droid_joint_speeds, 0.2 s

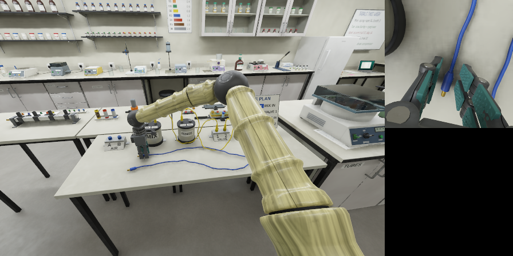R joints 112 15 52 83 -61 -64 -27, 834 8 22, -1 0 -100, -99 17 1, 32. Torso joints 570. Base. Head -20 32. Camera 135 -31 600, 79 -30 -53, -35 -94 0

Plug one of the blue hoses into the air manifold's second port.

[-0.01, -0.01, -0.01, 0.00, 0.00, 0.02, 0.00, 0.72, 0.000, 0.000, 0.000, 0.00, 0.00, 0.00]
